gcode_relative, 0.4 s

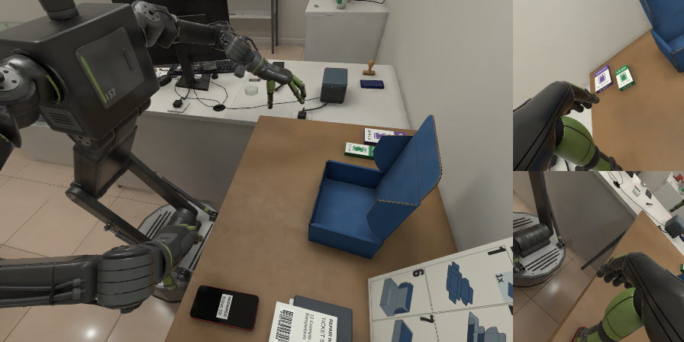R 394 -313 94, 0 0 -100, -29 96 0, 82, tips 15 -2 125, 21 95 126, 4 95 126, -13 96 122, -27 94 107. L 479 265 151, 25 4 -97, -95 -16 -25, 94, tips 15 8 124, 21 -101 126, 4 -101 125, -12 -102 122, -28 -101 104. Base. Camera 658 -473 609, -27 64 -72, 94 33 -6

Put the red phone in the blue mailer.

T1 G91 G1 X0.7 Y0.2 Z-0.2
T2 G91 G1 X0.7 Y0.2 Z-0.4 A0.0 B0.0 C0.0 S94.4
M100 (base) 97.0 24.8 -5.4
